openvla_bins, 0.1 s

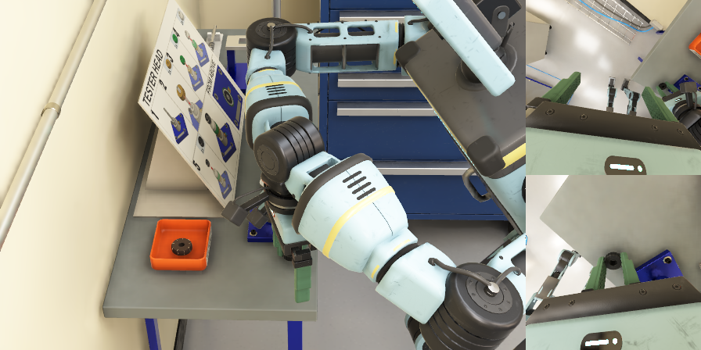R 51 137 1567, 3 79 61, -87 -28 40, 27. L 40 131 1270, 3 79 61, -24 -59 77, 110. Base. Camera 1091, -3 -79 -61

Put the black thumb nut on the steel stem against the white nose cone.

126 115 122 128 125 126 0 128 128 128 128 128 128 255 128 128 128
